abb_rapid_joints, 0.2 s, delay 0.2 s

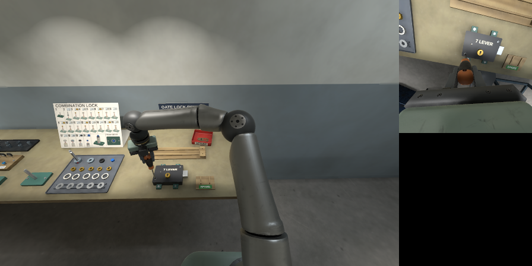R joints -1 58 76 88 -58 79 -116, 455 392 208, 2 1 -100, 31 -95 0, 31. Torso joints 530. Camera 16 150 750, 76 1 -65, 1 -100 0
MoveAbsJ [-0.8,57.9,76.3,87.7,-58.1,79.1,-116.4], vmax, fine, tool0;
g_MoveTo 31.1;
Set_torso [529.8];

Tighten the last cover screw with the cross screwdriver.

MoveAbsJ [-4.8,52.3,66.7,86.4,-50.3,74.7,-64.5], vmax, fine, tool0;
g_MoveTo 22.4;
